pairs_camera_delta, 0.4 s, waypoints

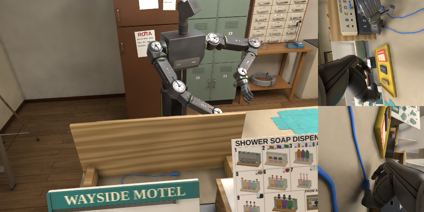R 371 247 1446, -40 91 -12, 82 29 -50, 16, tips 14 20 91, 14 59 92, 6 37 62, -8 34 56, -18 33 50. L 595 -27 1536, 65 76 4, 52 -48 71, 16, tips 14 -19 91, 14 -59 92, 5 -36 62, -8 -34 56, -18 -32 50. Base. Camera 1019, -4 -84 -54

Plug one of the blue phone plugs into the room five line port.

R: position x=-2 y=+10 z=+7 rotation rx=-0.1 ry=+0.1 rz=+0.0 thumb thumb_x=+0 thumb_y=+0 thumb_z=+0 index index_x=+0 index_y=+0 index_z=+0 middle middle_x=+0 middle_y=+0 middle_z=+0 ring ring_x=+0 ring_y=+0 ring_z=-1 little little_x=+0 little_y=+0 little_z=+0 | L: position x=+0 y=+0 z=-1 thumb thumb_x=+0 thumb_y=+1 thumb_z=+0 index index_x=+0 index_y=+0 index_z=+0 middle middle_x=+0 middle_y=+0 middle_z=+0 little little_x=+0 little_y=+0 little_z=+0 | base forward=+0 left=+1 turn_left=+0.0
